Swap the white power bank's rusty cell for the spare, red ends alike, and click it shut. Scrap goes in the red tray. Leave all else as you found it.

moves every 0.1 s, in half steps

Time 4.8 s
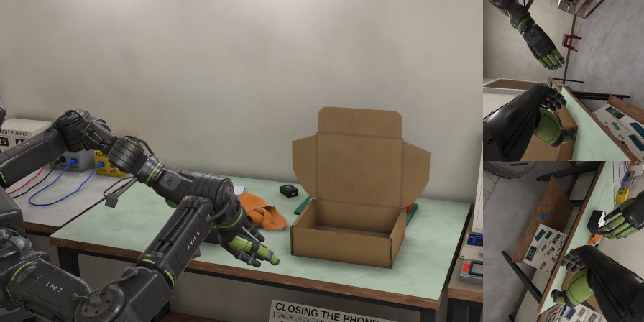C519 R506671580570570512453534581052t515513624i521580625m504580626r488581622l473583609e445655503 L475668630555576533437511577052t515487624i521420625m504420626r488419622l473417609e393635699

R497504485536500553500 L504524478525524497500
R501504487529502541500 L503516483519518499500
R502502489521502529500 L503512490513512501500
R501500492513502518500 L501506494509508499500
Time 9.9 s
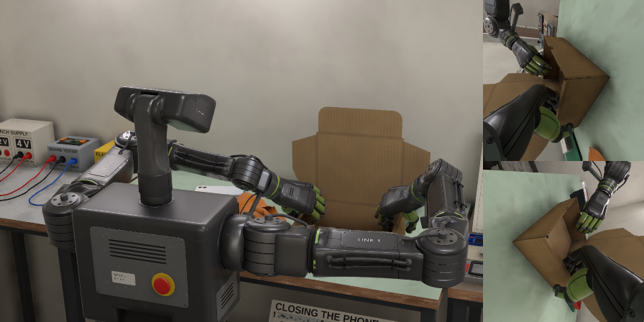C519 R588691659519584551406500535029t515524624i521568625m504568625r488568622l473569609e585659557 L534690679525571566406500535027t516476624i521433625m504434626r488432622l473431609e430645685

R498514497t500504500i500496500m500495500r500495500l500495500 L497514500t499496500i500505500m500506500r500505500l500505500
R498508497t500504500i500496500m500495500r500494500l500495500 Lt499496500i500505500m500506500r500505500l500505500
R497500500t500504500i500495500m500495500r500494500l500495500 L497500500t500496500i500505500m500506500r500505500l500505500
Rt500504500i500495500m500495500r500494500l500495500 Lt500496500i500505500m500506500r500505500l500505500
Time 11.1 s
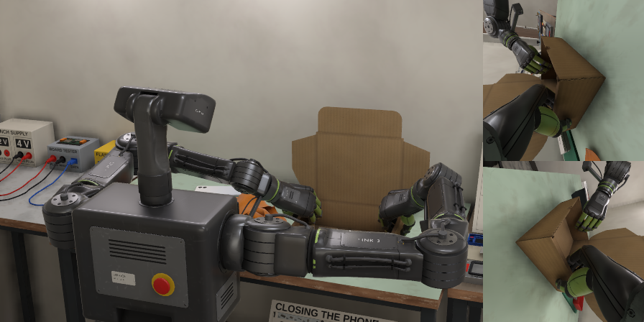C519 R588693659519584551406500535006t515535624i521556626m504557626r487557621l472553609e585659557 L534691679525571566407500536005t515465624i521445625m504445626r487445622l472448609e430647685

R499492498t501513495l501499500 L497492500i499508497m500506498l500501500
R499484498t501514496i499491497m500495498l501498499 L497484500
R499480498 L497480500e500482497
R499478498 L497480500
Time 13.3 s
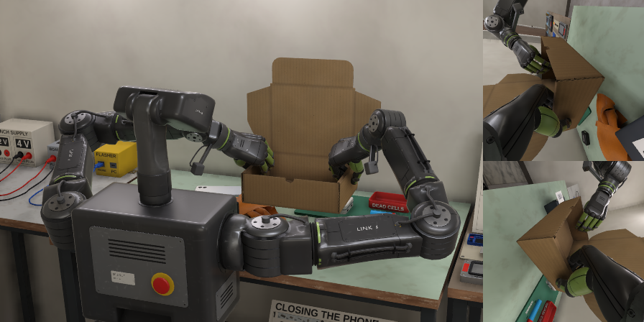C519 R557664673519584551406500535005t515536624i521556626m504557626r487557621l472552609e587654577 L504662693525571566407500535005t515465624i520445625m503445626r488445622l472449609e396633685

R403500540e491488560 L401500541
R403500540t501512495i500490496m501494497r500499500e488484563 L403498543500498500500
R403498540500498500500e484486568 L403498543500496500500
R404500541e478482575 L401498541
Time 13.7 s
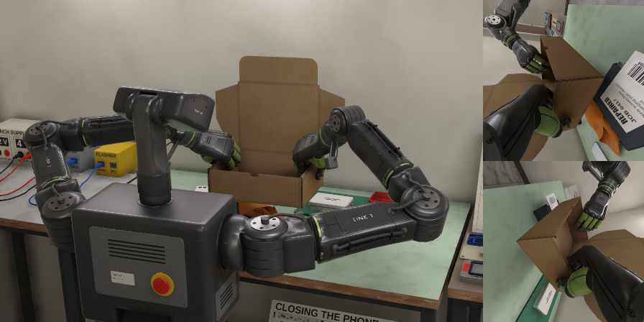C519 R537664682519584551406500535005t515536624i522556626m504556626r487557622l472552609e584651592 L483663702525571566406500535005t515465624i520445625m503445626r488445622l472449609e375638681

R404500541 L401498541
R404500541 L403498543
R404500541 L403498543
R404500541 L401498544e432522453
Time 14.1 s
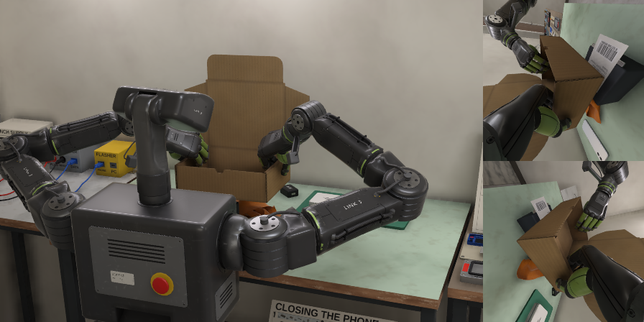C519 R519664690519584551406500534005t515536624i522556626m504556625r487557622l472552609e577647608 L465663709525571566406500534005t515465624i520445625m503445626r488445622l472449609e358645673

R403500540 L403498543
R405500539e445482571 L403498543
R406500540e442482566 L403498543500496500500
R407502542501498502500e435480564 L404498541
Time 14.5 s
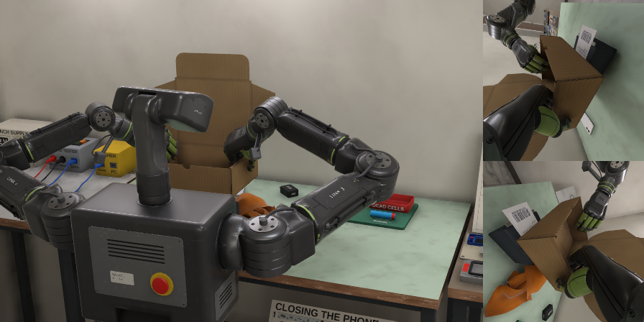C519 R495664700519584551406500534005t515536624i522556626m504556625r487557622l472552609e565643624 L442663720524571566406501534005t515465624i520445625m503445626r488445622l472449609e346649664

R409502541 L404498541i500507498m501507497r500505497
R407500539 L404496541501498502500
R407500539 L404498541
R409502541 L404496541
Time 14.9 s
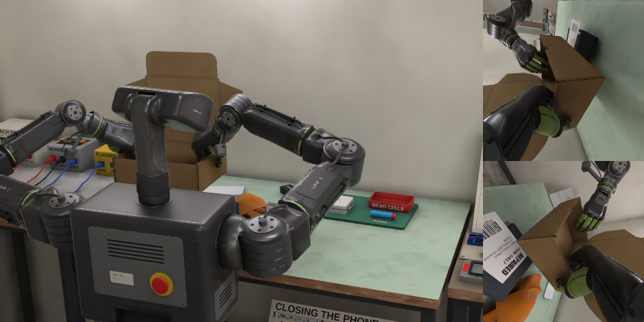C519 R475664710518584551406500534005t515536624i522556626m504556625r487557622l472552609e549640637 L421663729524571567406500534005t515465624i521445626m504445626r487445622l472449609e340653657

R409504541 L404500541
R410512540 L406508540
R415524536500498500500e414500532 L412524538
R432552529e434498521 L429550531
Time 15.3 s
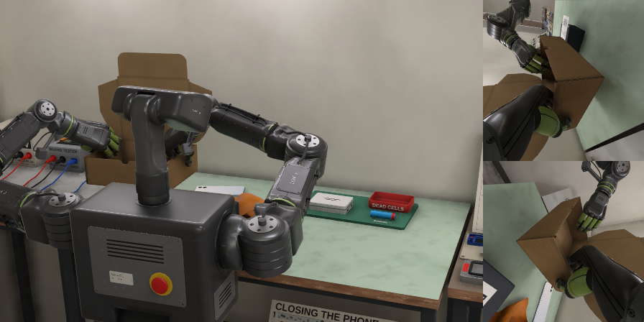C519 R455667719518584551406500533005t515536624i522556626m504556625r487557622l472552609e530639646 L401665738524570567406500534005t515465624i521445626m504445626r487445622l472449609e338654654

R455578520e459516515 L451574521
R477592512e479536512 L473588510500496503500
R492592506r501498500l502499499e495556511 L486588505r501503498
R500572500 L493570500500498500500
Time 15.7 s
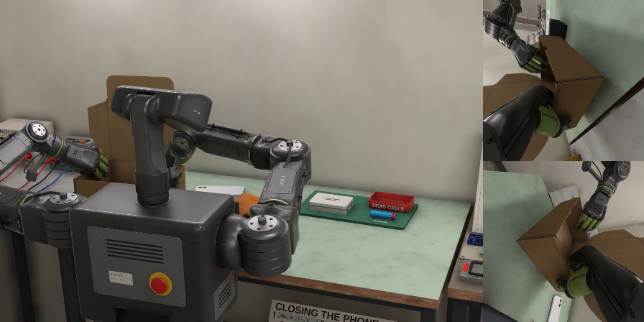C519 R447684722518584551405500533005t515536624i522556626m504556625r487557622l472552609e525645649 L394683741523571567405500533005t515465624i521445626m504445626r487445621l472449609e336657651

R502552499 L494546499
R502534499 L496530498
R504524499 L499520498
R506514498r500498499l501500500 L500510500
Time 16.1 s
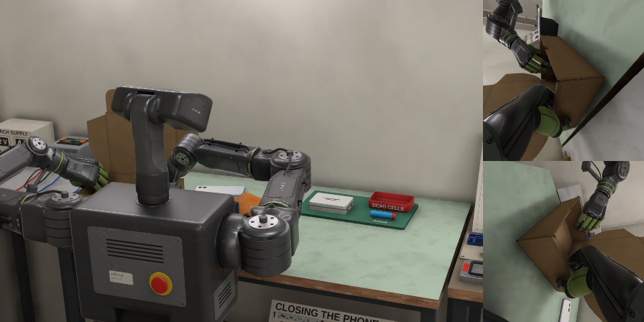C519 R447692723517584551405500532005t515536624i522556626m504556625r488557622l473552609e524650649 L393691741523571567405500533005t515465624i521445626m504445626r487445621l472449609e336658650

Lr500502499
hold
hold
R500498497500500500500 L502498499500500500500
hold
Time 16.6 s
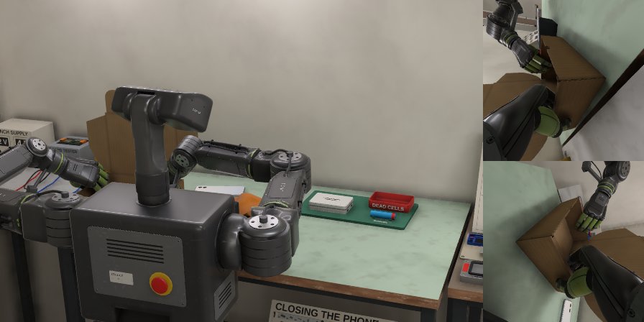C519 R446693722517584552405500532005t515536624i522556625m504556625r488556622l473552609e524651649 L393691741524570567406500533005t515465624i521445626m504445626r487445621l472449609e336658650

L502498499
hold
R500498497 L500496497
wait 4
R504498499t501506498i499495498m500497499r500499500l500501500 L502498499t501493498i500504499m500504498r500501500
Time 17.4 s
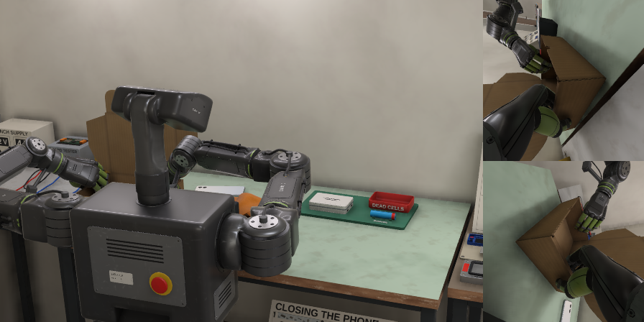C519 R446693722517584552405500532005t515536624i522556625m504556625r488556622l473552609e524651649 L393691741523571567406500533005t515465624i521446626m504445626r487445621l472449609e336658649

R507500500t500499500i500499500m500499500r500499500l500500501 L503500500t500499500i500499500m500501500r500501500
R509500499t500498500i500502500m500502500r500502500l500502500 L503500500500498500500t500502500i500498500m500498500r500498500l500498500
R506500498t500496500i500504500m500504500r500505500l500503500 Lt500504500i500496500m500496500r500496500l500495500
Rt500490500i500512499m500512499r500513500l500520500 Lt500510499i500488499m500487499r500493499l500484500
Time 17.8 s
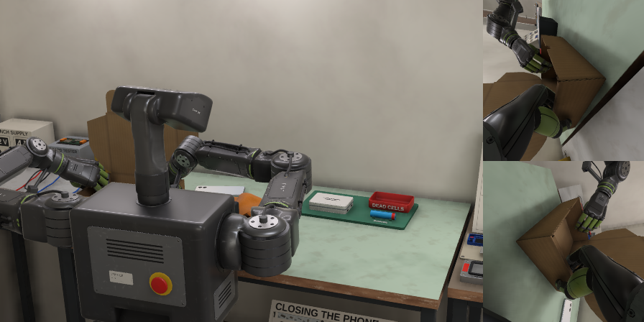C519 R447693723517584552405500532010t515533624i522558626m504559626r488559622l472554609e525651649 L393691741523571567405500532010t515468624i521443626m504443626r487442621l472447609e336658650

Rt500485500i500521499m500519499r500517500l500523500 Lt500517500i500479499m501478499r500481500l499478501
Ri500515500m500515500r500512500l500516500 Lt500512500i500484499m500484499r500484500
Ri499507500m500507500r500507500l501509499 Li500492500l500488500
Rl500503500 Lm500499500l501494499
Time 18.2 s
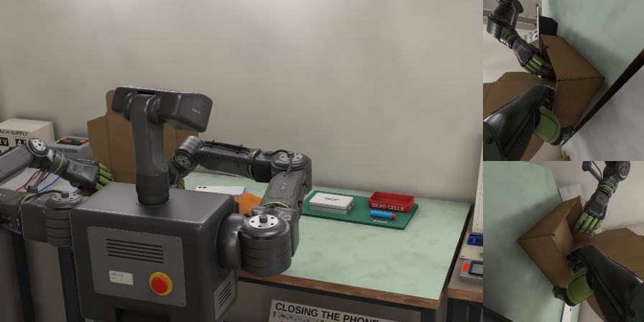C519 R447693723517584551405500532042t515519624i521576625m504576625r488575622l472576609e525651649 L393691741523571567405500532043t515482624i521424625m504423625r487425621l471425610e336658650

Lm500501500
hold
Lr501500501
R500488497 L502488499
R500474497 L502474499
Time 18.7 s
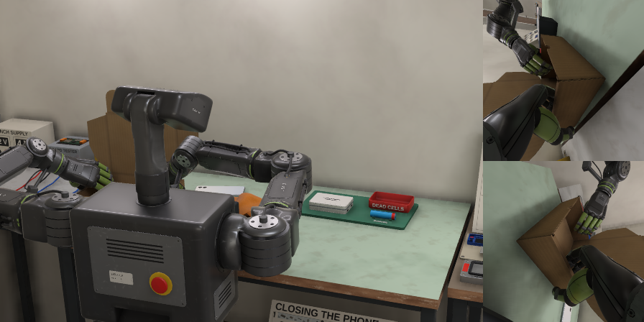C519 R447693723517584551405500532042t515518624i521576625m504576625r488576622l472578609e525651649 L393691741523571567405500532043t515482624i521424625m504424625r488424622l472422609e336658650

R502454496 L500454497
R501436494 L501434494
R497428490 L499428488
R492432479 L494432482
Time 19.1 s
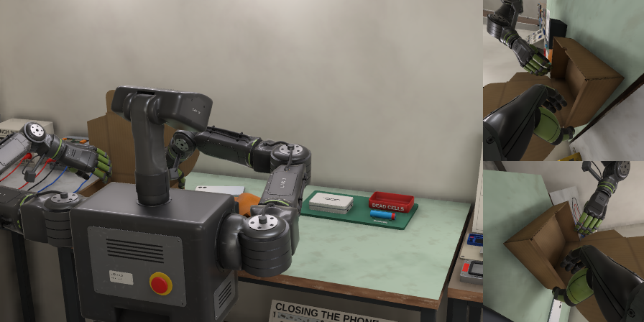C519 R447681722517584552405500532042t515518624i521576625m504576625r488576622l472578609e524645649 L393679740523571567405500532043t515482624i521424625m504424625r488424622l472422609e336657650

R491446477e491460494 L492444479
R493462480e493460493 L493460480
R497478485 L495476486
R500490493
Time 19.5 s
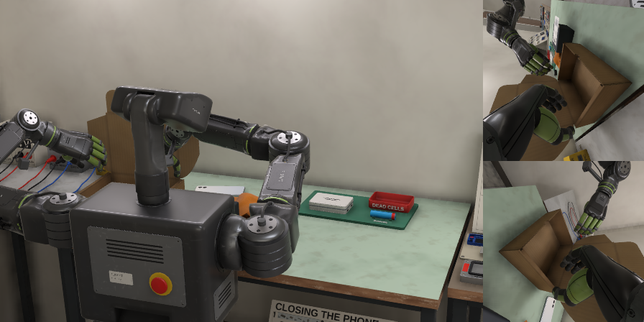C519 R445672718518584552405500532042t515518624i521576625m504576625r488576622l472578609e524638647 L391670737523571567405500532043t515482624i521424625m504424625r488424622l472422609e335656649

hold
hold
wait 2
R502496496
R505496497 L505496497
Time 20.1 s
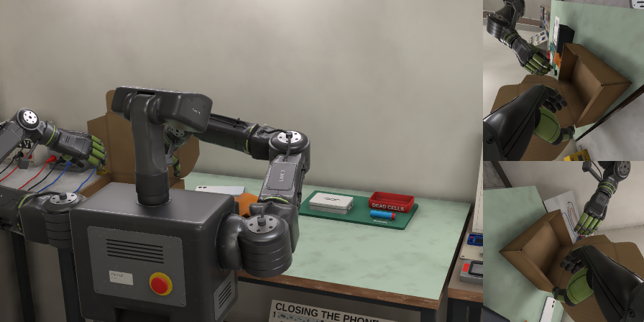C519 R445672718517584551405500532042t515518624i521576625m504576625r488576622l472578609e524638647 L391670737523571567405500532043t515482624i521424625m504424625r488424622l472422609e335656649

hold
L505496497
hold
hold
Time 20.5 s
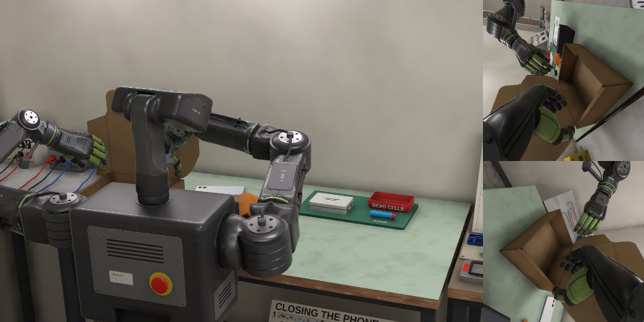C519 R446672718517584551405500532042t515518624i521576625m504576625r488576622l472578609e524638647 L391670737523571567405500532043t515482624i521424625m504424625r488424622l472422609e335656649

hold
Lt500502501i499496501m500503499r500500499
R502498496 Lt500511502i498487502m501516489r500510496l501505500
Lt500521501i496478500m502530470r501528480l504523493
Lt500525498i495476497m502526459r502533460l507539472
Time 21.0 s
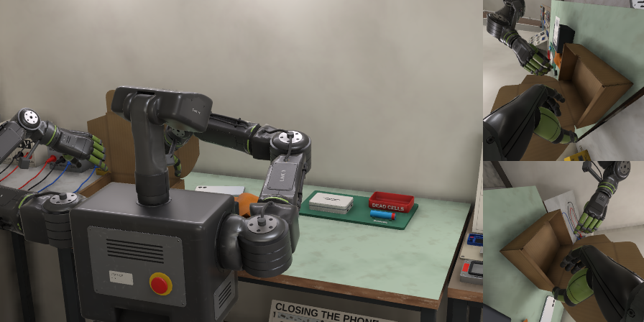C519 R446672718517584551405500532042t515518624i521576625m504576625r488576622l472578609e524638647 L391670737523571567405500532056t514499626i518406627m505450603r489446608l475439605e335656649

Lt500518497m502513465r501520455l505532455
Lt501509498m501504483r501508471l502513464
Lm500502493r501501489l500499482
Lm500500496l500498495
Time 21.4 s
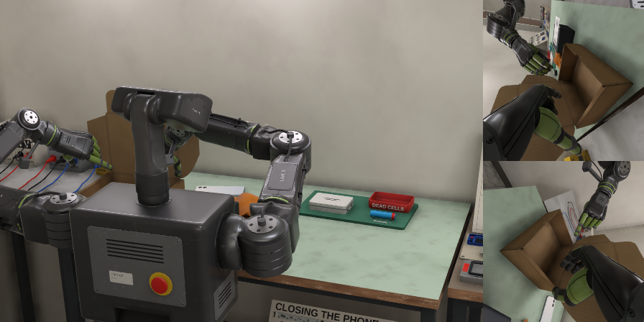C519 R446672718517584551405500532042t515518624i521576625m504576625r488576622l472578609e524638647 L391670737523571567405500532070t515511623i515395624m506458577r490460571l479461563e335656649

Lt500501500r500499495l500500496
Rt500499501i500501501
Rt500494502i499507502m500490495r500496498l501499500 Lr500500497
Rt500483501i497518501m500478482r501478488l503486497
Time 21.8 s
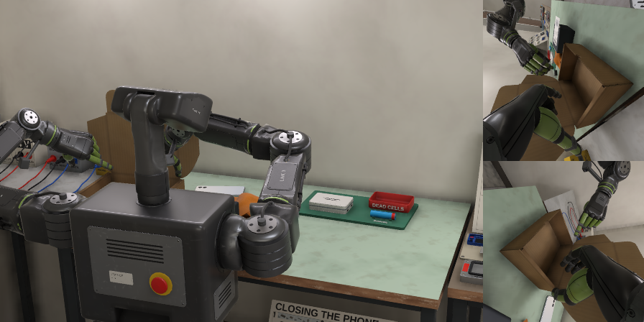C519 R446672718517584551405500532046t515514625i520581627m504569622r488572620l473577609e524638647 L391670737523571567405500532072t515513623i515395624m506457574r490460566l478461560e335656649

Rt500476499i495524498m501471463r502466467l506469485
Rt500477497i496521496m502480459r502472452l506464463
Rm501491474r501488460l503478457
Ri499504499m501497490r501499480
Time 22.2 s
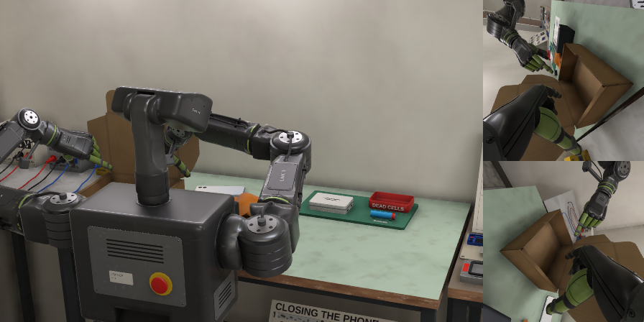C519 R446672718517584551405500532070t515489623i516605624m506543579r490540570l479538568e524638647 L391670737523571567405500532072t515513623i515395624m506457574r490460566l478461560e335656649

Rm500500495l500500489
Rr500500498l501500498
Rm500501497l501500498
hold
hold
Rl500500499
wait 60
